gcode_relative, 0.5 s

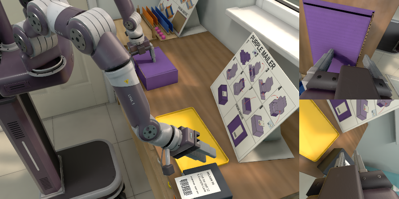R 458 -594 131, 74 -19 -64, 54 -39 75, 30. L 452 38 77, 14 1 -99, -99 -3 -14, 94. Base. Camera 179 -1038 793, 20 74 -65, 95 -31 -7

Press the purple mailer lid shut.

T1 G91 G1 X-124.7 Y-30.4 Z12.5 A-13.6 B-11.8 C15.2 S30.0
T2 G91 G1 X-0.3 Y-0.1 Z0.1 A0.0 B0.0 C0.0 S93.6
